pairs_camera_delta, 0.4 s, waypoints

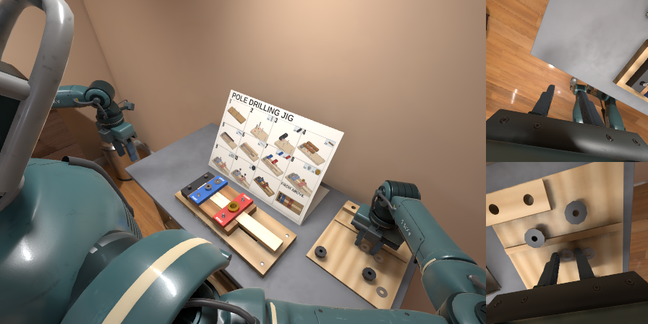R 336 228 634, 2 75 66, 73 44 -52, 30. L -379 -24 760, 2 75 66, 88 30 -37, 47. Base. Camera 618, -2 -75 -66

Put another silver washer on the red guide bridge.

R: position x=+0 y=+1 z=+1 rotation rx=-0.3 ry=-0.2 rz=+0.1 grip=-30 | L: position x=+0 y=-1 z=+0 rotation rx=+0.1 ry=-0.1 rz=+0.1 | base forward=+0 left=+0 turn_left=+0.0
